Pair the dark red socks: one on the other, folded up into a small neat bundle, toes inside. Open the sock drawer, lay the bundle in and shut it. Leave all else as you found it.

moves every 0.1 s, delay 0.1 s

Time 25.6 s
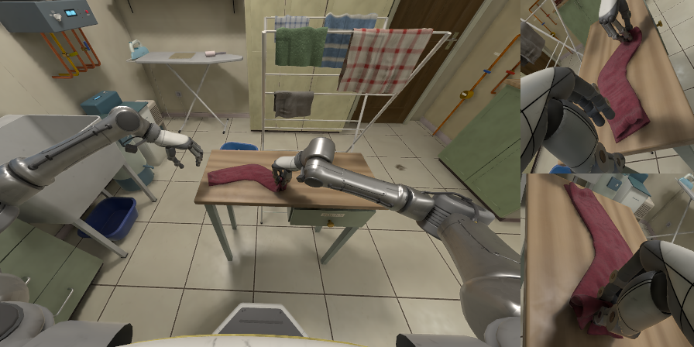C547 R520632364502600499422502562000t517540634i525555636m506555636r489552631e613591305 L433615370507600502404507471044t514479634i525419635m506419635r489419632e362573288

R483481512491492488500t506543476
R479483514491491487500t506543476
R476486515492490486500t506543476i494475487
R473490516493489487500t506543476
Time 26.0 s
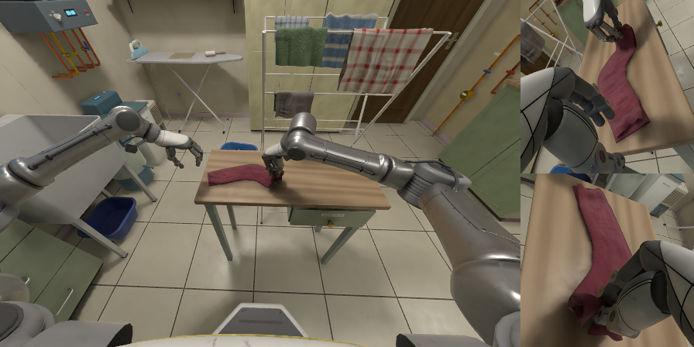C547 R513625369521597487418525551000t517540634i525555636m505555635r489552631e596578320 L433615370507600502404507471044t514479634i525419635m506419635r489419632e362573288

R470495515494489487500t506543476
R466501513494489487500t506543476
R465506511495489489500t506543476
R466511509497490490500t506543477
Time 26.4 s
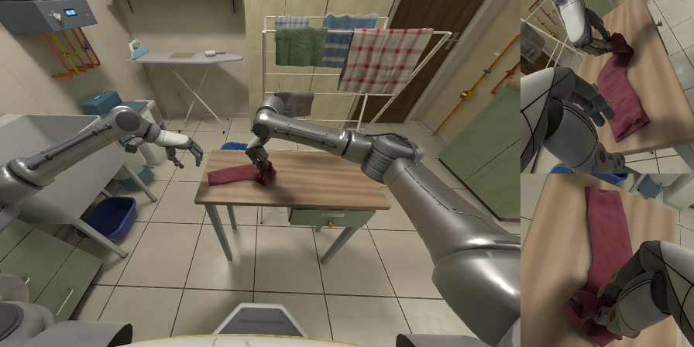C547 R500624376542589483417545533000t517541634i525555636m505554635r489552631e570570329 L433615370507600502404507471044t514479634i525419635m506419635r489419632e362573288

R472514507499493492500t506543477
R478516504499496495500t506543477
R485515503500497497500t506543477
R491511502501498498500t506542477m500486493
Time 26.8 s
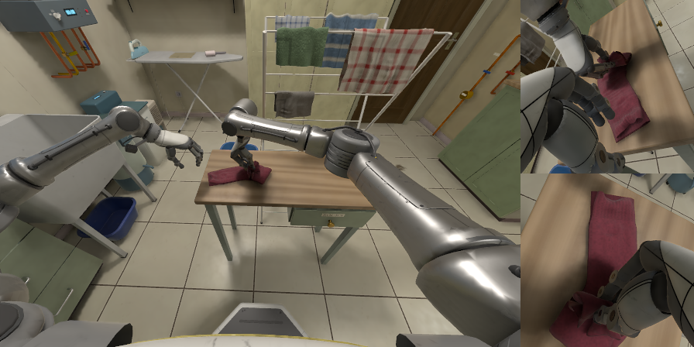C547 R489631379553583483420555524000t517541634i525556636m505555635r489552631e551570330 L434615370507600502404507471044t514479634i525419635m506419635r489419632e363573288

R496506501501500499500t506542477
Rt506543476m499485492
R500499499t506543476i493474487
Rt506543476m497484491
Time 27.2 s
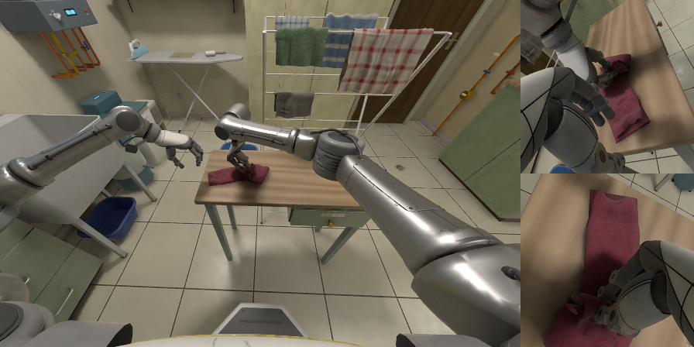C547 R487633380554582484421557523000t517541634i525556636m506556636r489552631e548570329 L434615370507600502404507471044t514479634i525419635m506419635r489419632e363573288

Rt506543476
Rt506543476
Rt506543476
Rt506542477
R500499499500500501500t504533484i495482491m500491494r500504501
R499499499500500502500t500510495i498501499m501504498r500509500
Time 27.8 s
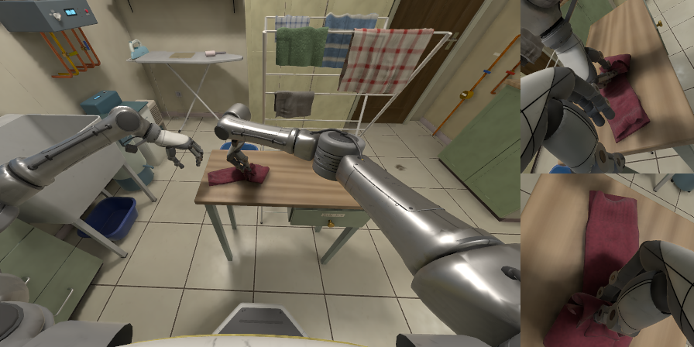C547 R487633380554583484421556524000t517542634i525556636m506555636r489553631e548570329 L433615370507600502404507471044t514479634i525419635m506419635r489419632e362573288

R495499500502500505500t498491500i500513500m501514500r500521502
R490498502503500509500t498487501i502516500m500515500r500516500
R485497503503500512500t497485501i501513498m500513499
R482497504504500514500t499493500i500505499m500504499
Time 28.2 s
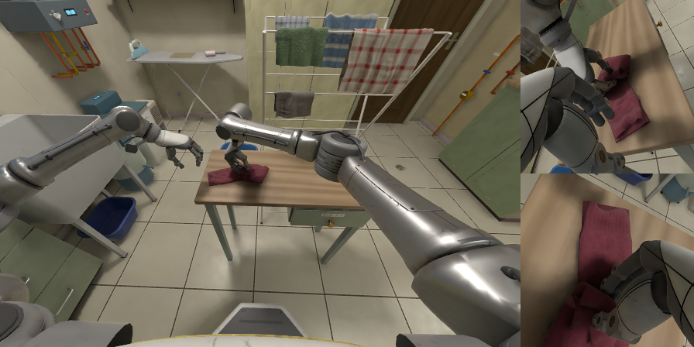C547 R482633381544589487415546525024t515531634i525572636m506571635r489571632e550572329 L433615370507600502404507471044t514479634i525419635m506419635r489419632e362573288

R482493504505500515500t500499500i500499500
R485487503504500514500
R495479500503500512500i500498500
R507471497503500510500e526496502 L502500499
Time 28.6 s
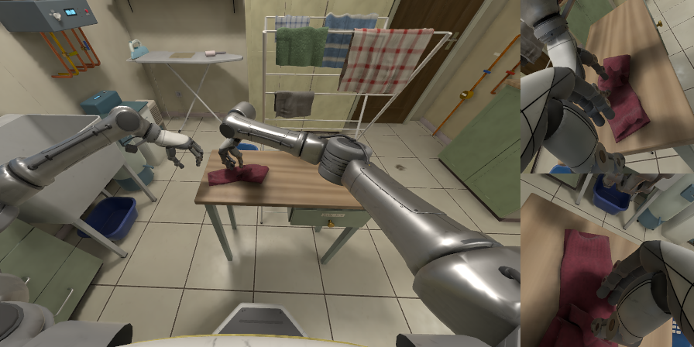C547 R475628383525596493407526527025t515530634i525571636m507572635r489572632e556574329 L434615370507600502404507471044t514479634i525419635m506419635r489419632e363573288

R523472492503500509500e542497500 L510505501
R537477489502500509500e552503496 L519511504
R548484486501500508500 L530519507
R553488484501500508500 L537527508
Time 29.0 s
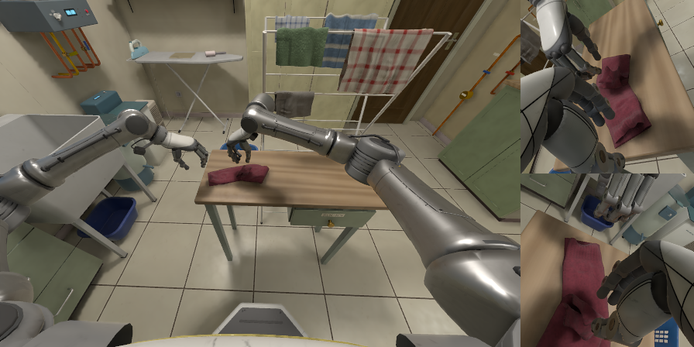C547 R488618379513599497405513528025t515530634i525571635m507572635r489572632e579575327 L441621372507600502404507471044t514479634i525419635m506419635r489419632e366577292

R554493483501499507500 L531531506
R554496481501499505500 L519531503
R553499479500498502500 L508526500
R552502478499498501500 L502520499
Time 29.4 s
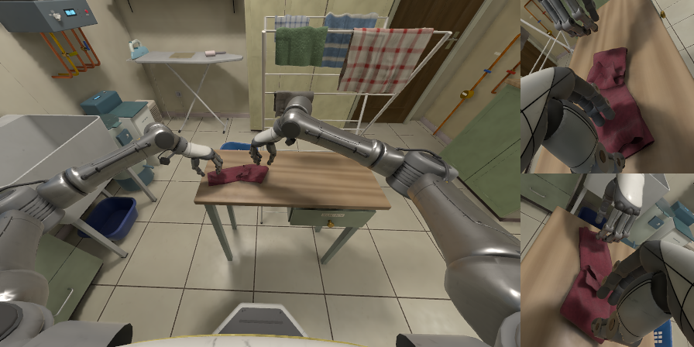C547 R510616372504600500404504527025t515530634i525571635m507572635r489572632e603579317 L449634374507600502404507471044t514479634i525419635m506419635r489419632e372585296

R552504479499498501500 L500513499e503504501
R553505478499497501500 L500507499
R553504478499497500500 L500502500
R553505478499497500500 L501501499
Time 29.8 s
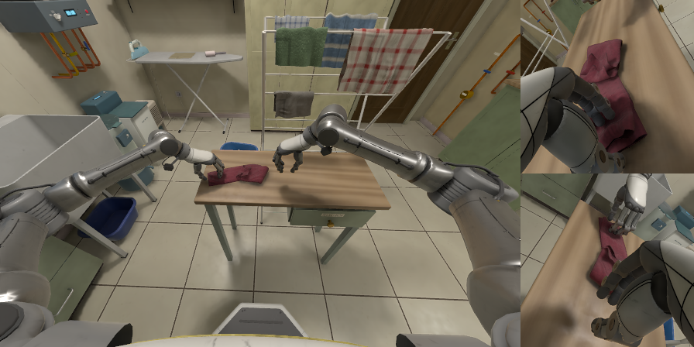C547 R532618363503600501403502523025t515530634i525571635m507572635r489572632e622579303 L449638374507600502404507471044t514480634i525419635m506419635r489419632e372587296

R552505479
R551505479499498500500
R551504479499497501500 Lt500499500
R552504479499497501500
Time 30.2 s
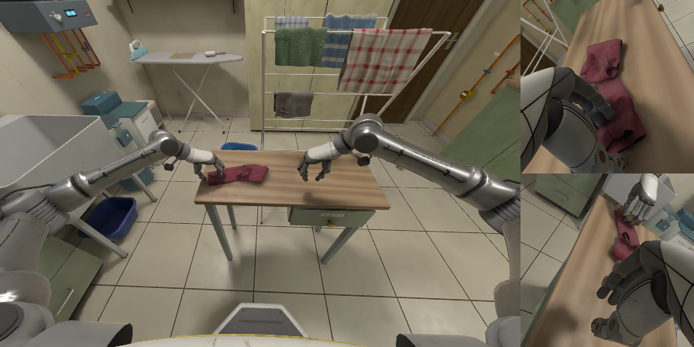C547 R554619354501600501402501519025t515530634i525571635m507572635r489572632e637575287 L449638375507600503404507471044t514480634i525419635m506419635r489419632e372587296

R552504479499498500500
R550504479499498500500 Lt500498500
R540504483499498500500
R527503489
